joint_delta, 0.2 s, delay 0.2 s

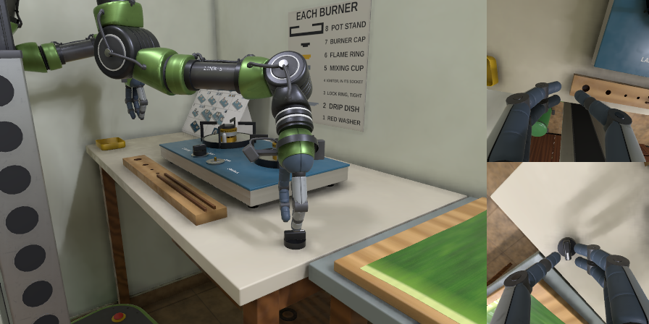R joints 67 1 86 -38 -71 -109, 186 -629 871, 0 1 -100, 65 76 0, 20, tips 0 -20 146, 12 18 147, -12 18 147. L joints -15 -25 125 39 -92 105, 289 91 972, 0 0 -100, -9 -100 0, 20, tips 0 19 145, 12 -18 147, -12 -18 147. Torso joints 782. Base. Camera -264 -991 1131, 65 71 -27, 73 -69 -3

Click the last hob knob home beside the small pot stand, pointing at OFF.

R500505460492531526493t500505500i500495500m500495500 L500500500500500500499t500499500i500500500m500500500 B500500500
